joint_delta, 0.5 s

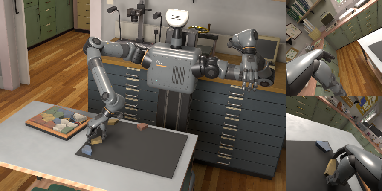R joints 97 65 -111 99 -116 71 -65, 569 -258 30, 1 -1 -100, 62 -79 2, 36, tips 17 10 124, 27 81 125, 6 44 73, -13 40 65. L joints -14 84 64 134 91 -108 48, 371 401 384, 0 0 -100, -96 -29 0, 96, tips 17 13 122, 29 -106 123, 6 -107 125, -18 -107 121. Torso joints 605. Base. Camera 1947 373 990, -87 -25 -42, -30 95 6

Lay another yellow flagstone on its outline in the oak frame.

R533530514518529532477484t500508499i499492499m500500494r500500494 B500500500
